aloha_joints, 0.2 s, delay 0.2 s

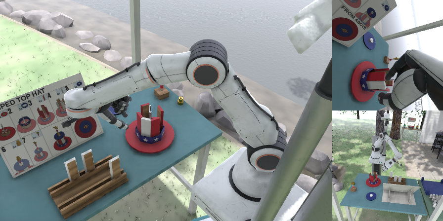R joints -40 32 91 -77 99 50, 556 196 1019, -29 -48 -83, 83 -56 3, 24, tips 21 35 177, 22 98 178, 9 62 106, -14 57 94, -30 56 84. Torso joints 573. Base. Camera -168 661 1857, 53 -51 -68, -66 -75 4
[-0.700, 0.567, 1.586, -1.346, 1.726, 0.880, 0.17, 0.021, 0.035, 0.177, 0.022, 0.098, 0.178, 0.009, 0.062, 0.106, -0.014, 0.057, 0.094, -0.030, 0.056, 0.084, 0.573, 0.000, 0.000, 0.000]

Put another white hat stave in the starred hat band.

[-0.836, 0.572, 1.549, -1.318, 1.548, 0.867, 0.18, 0.021, 0.035, 0.177, 0.021, 0.098, 0.178, 0.009, 0.062, 0.106, -0.014, 0.057, 0.094, -0.030, 0.055, 0.084, 0.573, 0.000, 0.000, 0.000]
